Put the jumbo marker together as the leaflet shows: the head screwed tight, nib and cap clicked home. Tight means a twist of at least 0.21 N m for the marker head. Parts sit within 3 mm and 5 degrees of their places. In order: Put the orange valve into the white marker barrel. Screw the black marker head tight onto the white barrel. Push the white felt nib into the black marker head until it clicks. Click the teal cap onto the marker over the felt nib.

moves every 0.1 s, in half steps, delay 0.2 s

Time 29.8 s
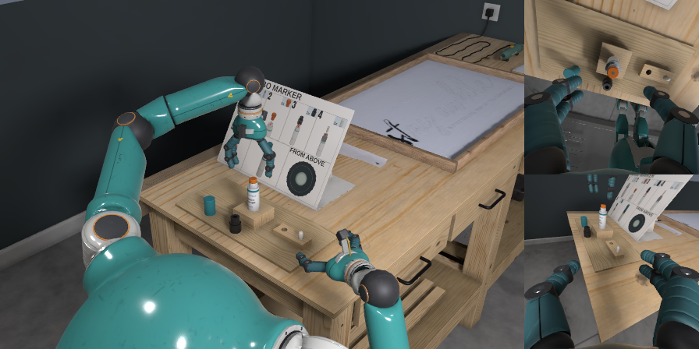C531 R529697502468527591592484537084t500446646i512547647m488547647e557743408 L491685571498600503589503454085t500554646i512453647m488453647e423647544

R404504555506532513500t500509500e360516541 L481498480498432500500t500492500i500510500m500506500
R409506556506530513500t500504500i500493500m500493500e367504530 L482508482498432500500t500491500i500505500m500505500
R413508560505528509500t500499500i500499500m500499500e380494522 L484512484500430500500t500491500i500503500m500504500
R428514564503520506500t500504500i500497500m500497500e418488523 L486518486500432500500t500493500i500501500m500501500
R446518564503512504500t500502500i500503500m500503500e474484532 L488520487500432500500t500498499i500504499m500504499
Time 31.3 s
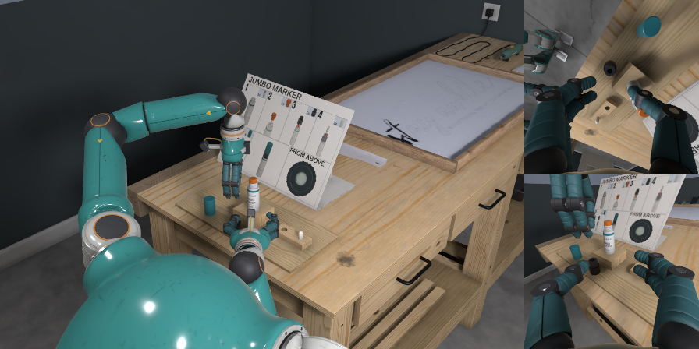C531 R492701533503516599600500497064t500458646i512540647m488540647e512745428 L481697561500600500510500599044t500532645i512470646m488471646e408648542

L498538498500432500500
L498540500500438500500
L498538500500458500500
L500532500500480500500
L500518500
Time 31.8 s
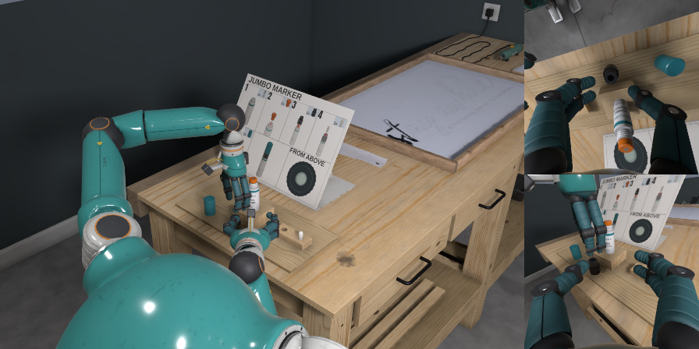C531 R492701533503516599600500497064t500458646i512540647m488540647e512745428 L481707561500600500450500586046t500532646i512470646m488469646e407651542

hold
hold
hold
L500516498498500500500
L498530498
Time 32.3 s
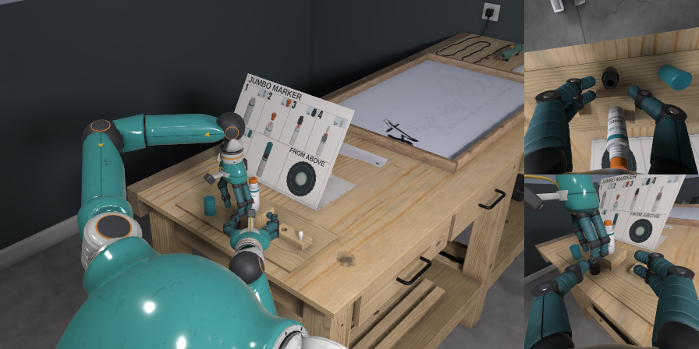C531 R492701533503516599600500497064t500458646i512540647m488540647e512745428 L480712561500600501442500582046t500532646i512470646m488469646e406652542

L498538498
L498538498t500496500i500504500m500504500
L500536500t500495500
L500528500t500495500i500505500m500504500
L500516500t500495500i500504500m500504500
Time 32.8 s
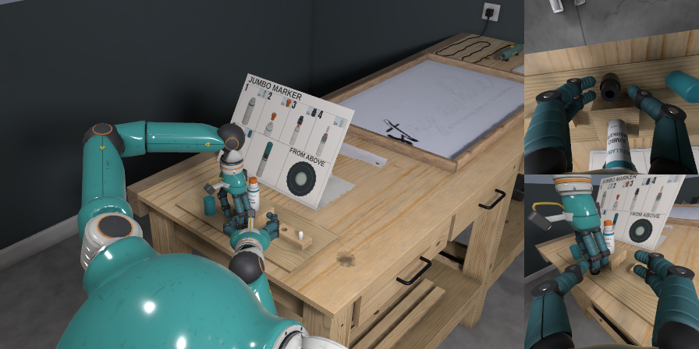C531 R492701533503516599600500497064t500458646i512540647m488540647e512745428 L480720560500600500442500582043t500531646i512471646m488471646e406655543

Lt500495500i500504500m500504500
L500500500t500495500i500504500m500504500
Lt500495500i500504500m500504500
Lt500495500i500504500m500504500
Lt500495500i500504500m500504500
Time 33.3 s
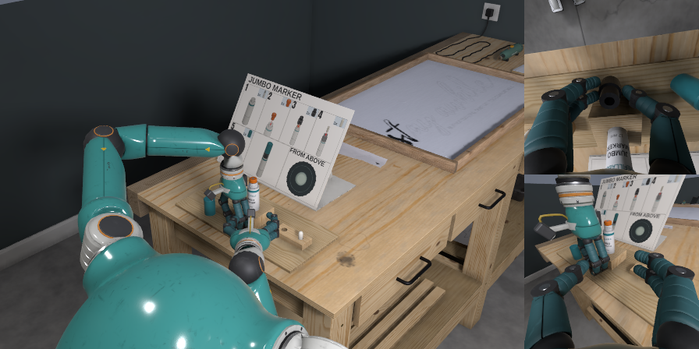C531 R492701533503516599600500497064t500458646i512540647m488540647e512745428 L480723560500600500442500582029t500523646i512477646m488476646e406656543

L500496500t500499500i500499500m500500501
L500482502500504500500t500489496i500508498m500508498
R500500502 L502462502500508500500t500478490i500516494m500517494
R500502516 L507436507500514500500t500471485i500523491m500524490
R501506536e507488521 L512416513498520500500
R502510562e530478542 L519406522498528500500i500522491m500524490
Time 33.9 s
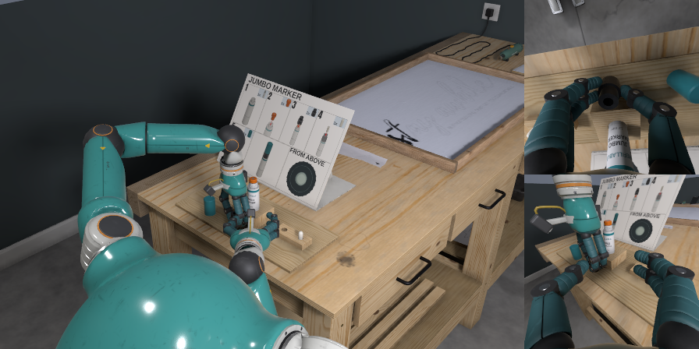C531 R492701533503516599600500497064t500458646i512540647m488540647e512745428 L480720561500600500444500583024t500520645i512479646m488478647e406655543

R505514584e531470554 L526404527498534498500
R504516590e515466552 L530406532498534498500
R501512585500500502500e515464551 L533412536500532500500
R500508564e526466545 L533430534500526500500
R503506542e520476530 L528454529500518500500
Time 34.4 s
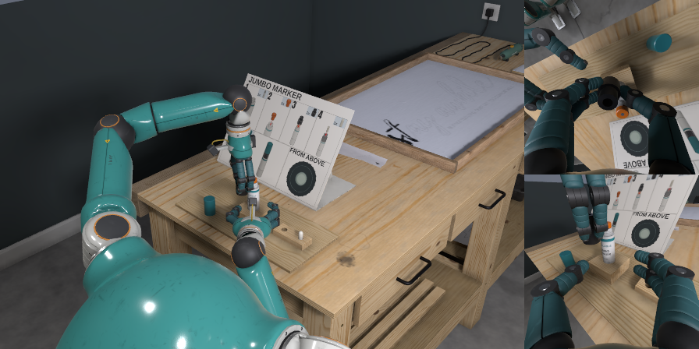C531 R492704551503516599600499497064t500458646i512540647m488540647e517739439 L486694567501600498468502595021t500518644i512481646m488478646e415648543

R503504522e508488513 L521482523500510500500
L514504516502506500500
L507522509502504500500
L503528504
L500520502
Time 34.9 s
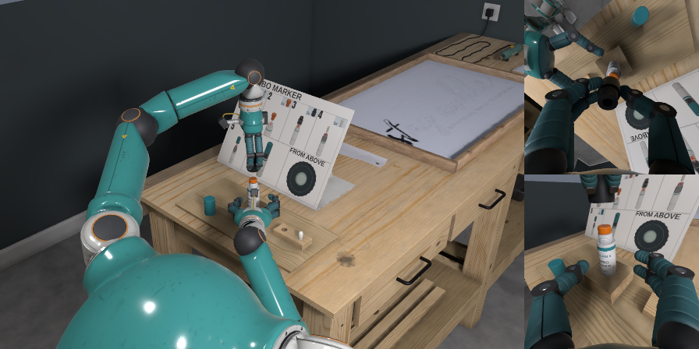C531 R493706562503516599600500497064t500458646i512540647m488540647e520733446 L492683573500600497483503598021t500518644i512481646m488478646e427645543

hold
hold
hold
R496504513t500505500i500495500m500495500 L496504501498500498500
R491508527 L494508501
R491508536t500505500i500495500m500495500 L494510501498500498500
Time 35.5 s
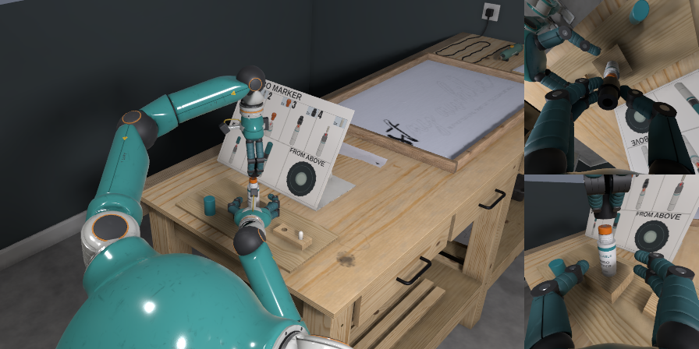C531 R493706562503516599600500497064t500458646i512540647m488540647e520733446 L493688574500600498484502599021t500518644i512481646m488478646e426647544

R493508535502502500500t500505500i500495500m500495500e503478522 L498510500
R496506531t500502500i500499500m500499500e513476522
R501506524t500508498i500494499m500494499e513480521
R502502514t500503500i500497500m500497500 L500502500
Rt500510498i500492499m500492499
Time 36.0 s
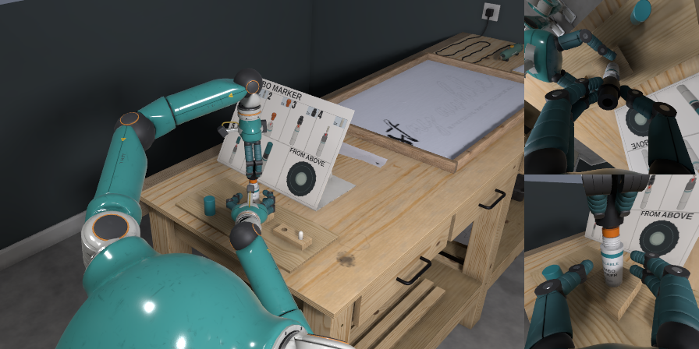C531 R491708569504515599600500496053t500464646i512534647m488534647e519728451 L492690574501600496484504599021t500518644i512481646m488478646e425648544

Rt500499500i500499500m500499500
R500500500t500503500i500497500m500497500
Rt500503501i500496500m500496500
hold
Rt500504500i500495500m500495500
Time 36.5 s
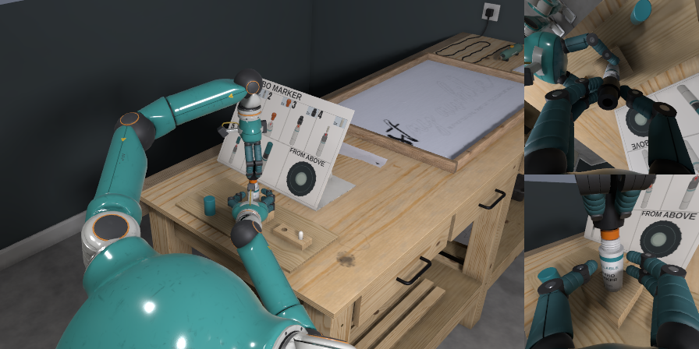C531 R491708572504515599600500496040t500471645i512529646m488529646e520727453 L492690574501600496484504599021t500518644i512481646m488478646e425648544

Rt500505500i500496500m500496500
Rt500505500i500496500m500496500 Lt500474488m500525490
Rt500505500i500496500m500496500
Rt500505498i500497499m500497499
Rt500516494i500488496m500488496
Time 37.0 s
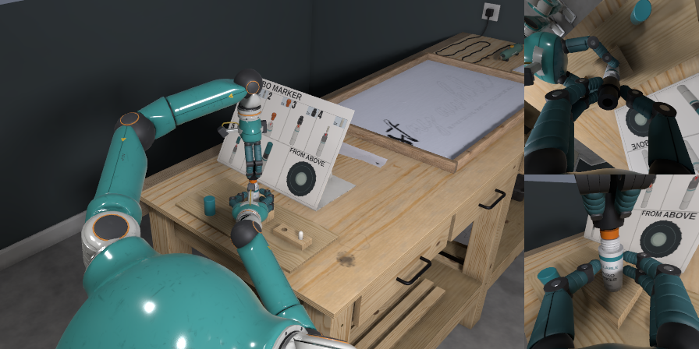C531 R491708572504515599600500496029t500477646i512523647m488523647e520727453 L492690575501600496484504599021t500518645i512481646m488478646e425648544

Rt500526488i500480493m500480493
Rt500528486i500478491m500477491
Rt500528486i500477491
Rm500477491
Rt500527487
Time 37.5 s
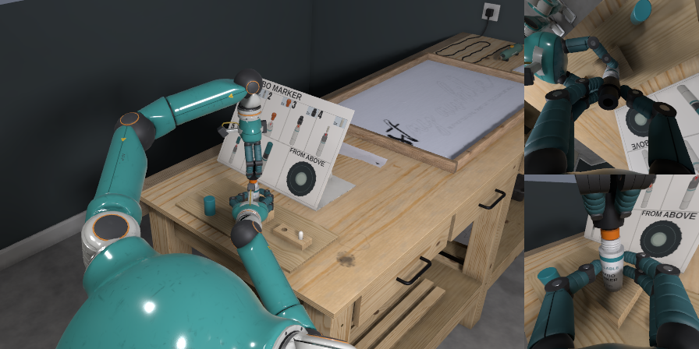C531 R491708572504515599600500496025t500480645i512522646m488522646e520727453 L492690575501600496484504599021t500518645i512481646m488479646e425648544

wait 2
L502504498502500500500
L504508497504500499500
L502512498504500499500
L500516500
L500518500
L500516500
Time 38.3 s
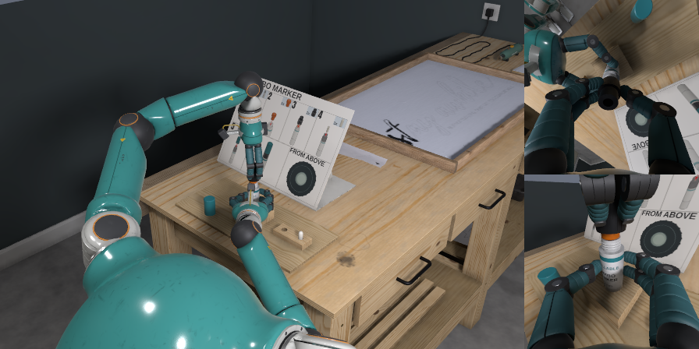C531 R491708572504515599600500496025t500480645i512522646m488522646e520727453 L492692574502600498484502599021t500518645i512481646m488479646e424649544

hold
hold
hold
L500502502500544500500
L502502502500588502500
